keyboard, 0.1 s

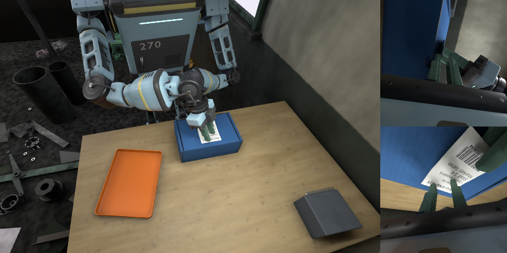R 87 533 387, 36 91 -21, 48 0 87, 28. L 70 531 470, 51 16 -85, 4 -99 -17, 13. Base. Camera 1483, 2 78 62, 100 -3 0

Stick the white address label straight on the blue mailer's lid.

L> a4 r3 w7
